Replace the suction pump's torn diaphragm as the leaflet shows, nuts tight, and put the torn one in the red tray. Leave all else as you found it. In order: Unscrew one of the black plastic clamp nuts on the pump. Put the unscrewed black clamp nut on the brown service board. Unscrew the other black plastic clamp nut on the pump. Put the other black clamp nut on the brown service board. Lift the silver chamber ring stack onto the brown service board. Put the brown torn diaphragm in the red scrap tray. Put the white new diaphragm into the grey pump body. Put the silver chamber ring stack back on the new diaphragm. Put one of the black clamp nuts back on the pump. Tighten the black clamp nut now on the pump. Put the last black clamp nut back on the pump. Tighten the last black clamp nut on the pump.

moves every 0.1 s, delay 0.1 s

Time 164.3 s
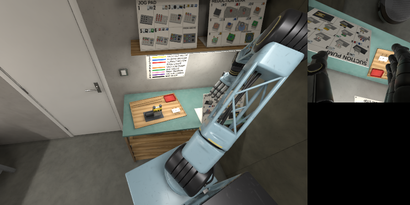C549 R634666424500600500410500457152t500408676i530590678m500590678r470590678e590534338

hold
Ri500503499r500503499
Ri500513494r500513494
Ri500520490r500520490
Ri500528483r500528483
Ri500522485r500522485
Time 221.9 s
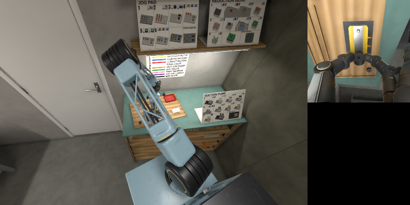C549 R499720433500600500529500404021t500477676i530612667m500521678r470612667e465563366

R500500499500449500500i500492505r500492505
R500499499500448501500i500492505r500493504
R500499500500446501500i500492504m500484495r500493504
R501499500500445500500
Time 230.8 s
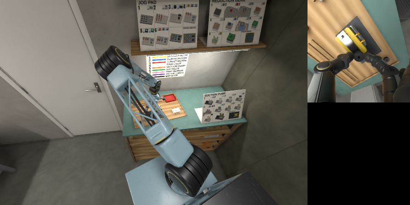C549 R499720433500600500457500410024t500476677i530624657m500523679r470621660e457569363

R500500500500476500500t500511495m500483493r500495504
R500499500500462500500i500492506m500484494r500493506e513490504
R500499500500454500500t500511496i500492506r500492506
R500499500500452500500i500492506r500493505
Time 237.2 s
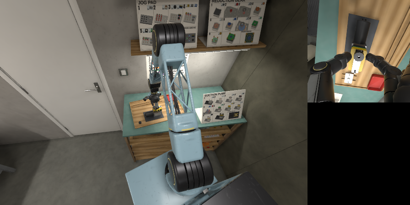C549 R499720433500600500458500591036t500470676i530625657m500528678r470625657e510550376

R501500500500556500500
R500500500500557499500
R499501499500557499500
R499500500500557499500
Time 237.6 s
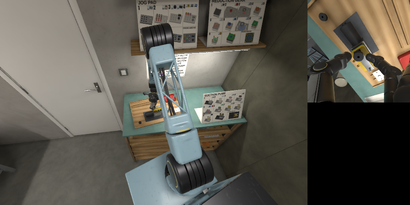C549 R499720433500600500546500589036t500470676i530625657m500528678r470625657e499551374

R500500500501557500500
R500500500501557500500e474505493
R501500499500557500500
R500500500500556499500
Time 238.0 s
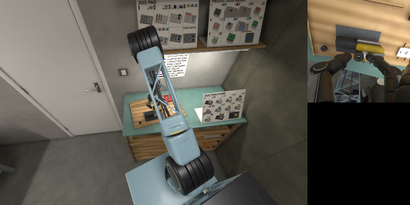C549 R499720433500600500593500537036t500470676i530625657m500528678r470625657e488553371

R500500500500555499500
R499500501500546499500
R500500500500527500500
hold
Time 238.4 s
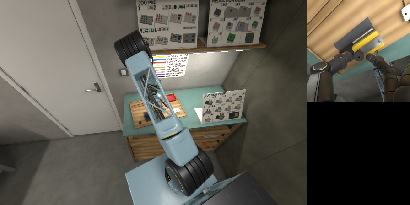C549 R499720432500600500592500461036t500470676i530625657m500528678r470625657e477557369

R501500500
hold
Rt500501500m500499500
Rt500505500m500495500
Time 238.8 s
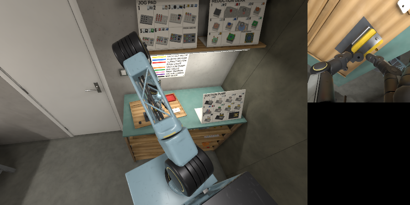C549 R499720433500600500585500448036t500470676i530625657m500528678r470625657e475557369

R500500500500499500500
R500500500500498500500t500505500m500495500
Rt500505500m500495500
R500500500500498500500t500505500m500495500
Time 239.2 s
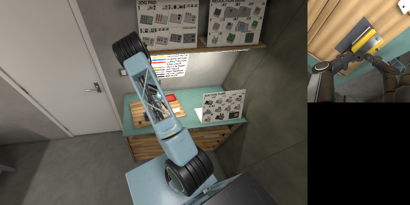C549 R499720433500600500586500449027t500474676i530625657m500524678r470625657e476557369

R500500500500497500500t500501500m500498499
R500500500500495500500t500504498i500497503m500492497r500497503
R500500500500492500500t500508497i500493506m500486495r500493506
R500500500500477500500t500510496i500493506m500483494r500493506
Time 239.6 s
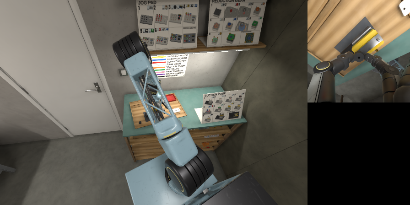C549 R499720433500600500588500452024t500476676i530625657m500523679r470625657e476557369

R500499499500459500500i500492506r500492506
R500499500500447500500t500510497i500492506m500483494r500492506
R500499500500443500500i500492506r500492506
R500499500500441500500i500492505r500492505
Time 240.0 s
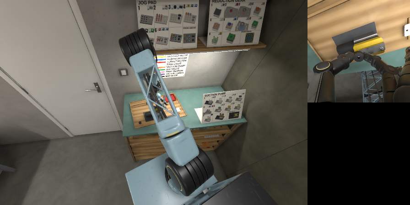C549 R499720433500600500599500490021t500477675i530616664m500521678r470616664e483554370

R500499500500440501500i500492505r500492505
R500499500499439501500i500492505r500492505
R500499500499439501500i500492505r500492505
R500499500500439500500
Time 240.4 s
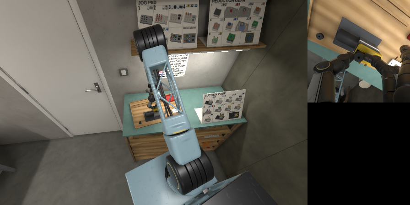C549 R499720433500600500567500574021t500477676i530605671m500521678r470606671e496551373

R500499500500439500500
R500499500500439500500
R500499500499440501500
R500499500499440501500
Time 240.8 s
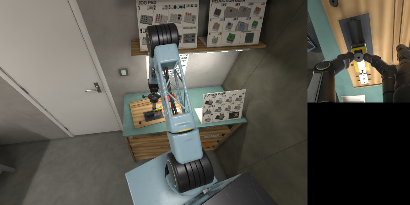C549 R499720433501600501487499599021t500477676i530600675m500521678r470600674e507550376

R500500500500439500500
R500499500500439500500
R500499500500439500500
R500499500499440500500
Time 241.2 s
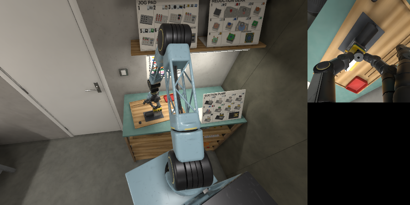C549 R499720433501600501416500555021t500476676i530600675m500521678r470600675e520550378

R500499500499441500500
R500499500500442501500
R500499500500443501500
R500499500500444501500
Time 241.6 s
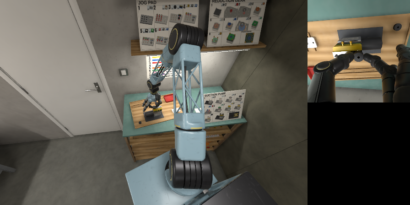C549 R499720432500600500403500474021t500476676i530600675m500521678r470600675e533553380

R500500500500446500500
R500499500500447500500
R500500500500448500500
R500500500500449500500
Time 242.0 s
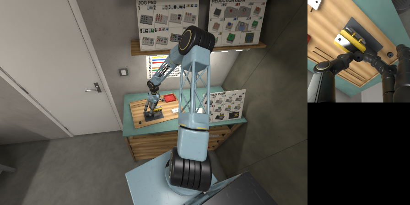C549 R499719433500600500449501414021t500476676i530600675m500521678r470600675e544556382

R500499500500450500500
R500498500500450500500
R500499500500454500500
R500499500500471500500
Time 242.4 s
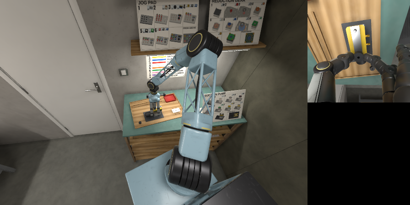C549 R499719433500600501518500402021t500476676i530600675m500521678r470600675e555561383

R499500500500488500500
hold
hold
hold
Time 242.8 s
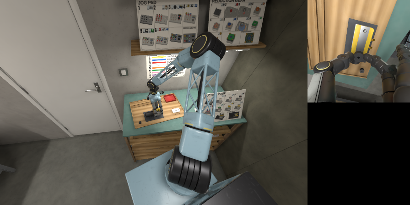C549 R499719433500600501544500410021t500477676i530600675m500521678r470600675e558563384

R500494500
R499487500e506495495
R493481498500501500500e503492494
R483482496499502500500e495491496
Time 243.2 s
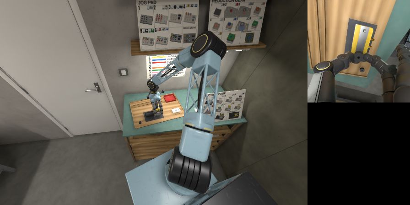C549 R499717433500600501543501410021t500476676i530600675m500521678r470600675e559562383

R466489493499503500500
R452496490500504500500
R446502489500504500500
R445506489500504500500
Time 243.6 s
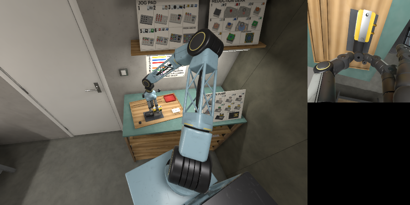C549 R487712430500600500539500408021t500476676i530600675m500521678r470600675e552559383

R448515489500504500500
R453526490500504500500
R465539492500505500500
R476548495500504501500
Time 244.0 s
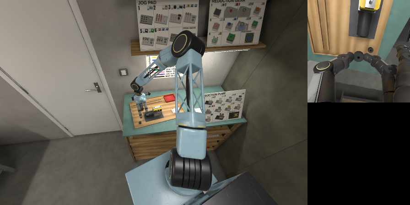C549 R466718426501600500534500406021t500476676i530600675m500521678r470600675e535564388

R489553497501504501500e477536517
R496553499501503501500
R500547500
R501538500
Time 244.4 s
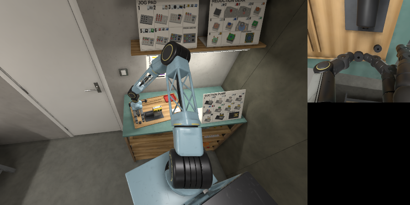C549 R459735425500600500529500404021t500476676i530600675m500521678r470600675e525578395

R501525500t500511496m500485495r500499500
R501514500
R501506500
Rr500497501
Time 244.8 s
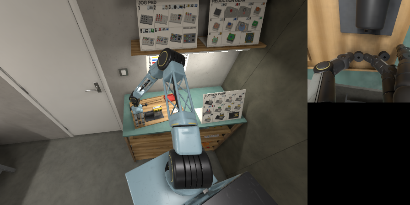C549 R460749425500600500528500404021t500477676i530600675m500521678r470599675e521586397

hold
hold
Rt500505498m500492497
Rt500501500m500499500r500502499
Rt500499500m500501500
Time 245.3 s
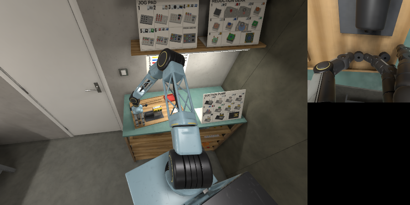C549 R460750425500600500528500404022t500476676i530600675m500521678r470596676e521586398

hold
Rt500499500m500501500r500501500
Rt500499500m500501500
Rt500495500i500502499m500506500r500502499
Rt500493500i500513492m500507500r500513492
Rt500492500i500514491m500507500r500516490
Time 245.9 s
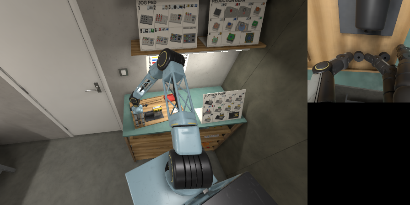C549 R460750425500600500528501404026t500474676i530600675m500524678r470599675e521586398

Ri500514491m500505500r500518488
R500495500t500496500i500512491r500513490
R500486500t500499500i500512490m500501500r500511491
R500472500t500504499i500507494m500494499r500506495
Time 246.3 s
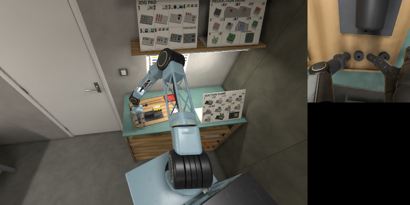C549 R460749425500600500528501404041t500467676i530618663m500531678r470619661e521586397

R500459500t500509498i500499501m500487497r500498502
R503450501500508500500t500502500i500502498m500499500r500502499
R508446501499521500500t500503500i500501499m500497500r500501500
R517448504499534500500t500498501i500503497m500506502r500503497e516459480
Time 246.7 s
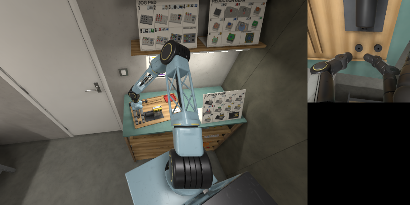C549 R460732425500600501522501402029t500472675i530622660m500524677r470623659e524574393

R528454506499541500500i500504496r500501499
R540465509499545500500
R549477511498546500500i500505496
R553488512498546500500
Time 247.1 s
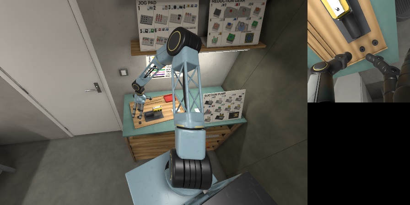C549 R473715427499600501465500406034t500470676i530622660m500528678r470625657e531558384

R555495513499545500500i500503497
R555499512499544500500
R553501511500542500500
R545501510500534500500
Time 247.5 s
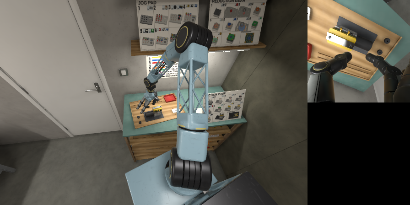C549 R494713432498600499416498445035t500470676i530625657m500528678r470625657e538551379

R533501508500523500500
R519500505500512500500
R509501502
R502500500
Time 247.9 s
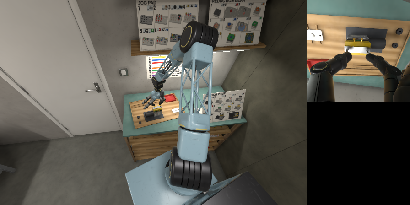C549 R506714435498600500404498472035t500470676i530625657m500528678r470625657e542550378

hold
hold
Rt500499500
Rt500490503i500495504m500509502r500495504
Rt500470507i500484512m500526505r500485512
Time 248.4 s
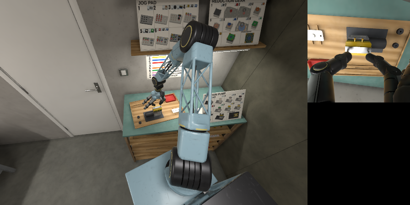C549 R506714435498600500404498472035t500470676i530625656m500528678r470625657e543550378

Rt500452504i500477515m500544504r500480514
Rt500447498i500479514m500546500r500479514
Rt500462494i500480511m500533496r500481511
Rt500479494i500486507m500520495r500485507
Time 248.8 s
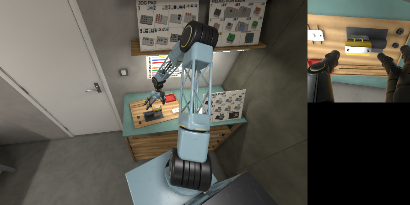C549 R506714435498600500404498472101t500437683i530607669m500561684r470609669e542550378

Rt500491496m500511496r500490504
hold
Rt500499499i500497501m500501499r500497501
R500502500t500504499i500494500m500496499r500494500
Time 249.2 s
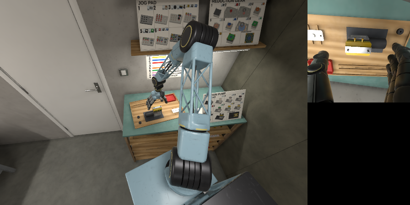C549 R506714435498600500404498472152t500409677i530591678m500589678r470591678e542550378

R500504500t500507500i500491500m500492500r500491500
R500507500t500510500i500490500m500490500r500490500
R500508500t500510500i500490500m500490500r500490500
R500510500t500509500i500490500m500489500r500490500
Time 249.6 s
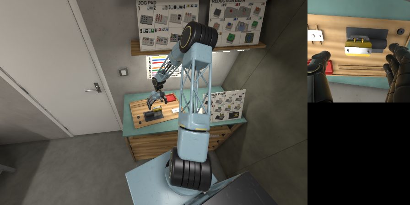C549 R507715435498600500404498472142t500416676i530581678m500581678r470581678e542551379

R500511500t500507500i500490500m500489500r500490500
R500514500t500506500i500489500m500489500r500490500
R500516500t500506499i500489500m500489500r500489500
R500518500t500507499i500489500m500489500r500489500
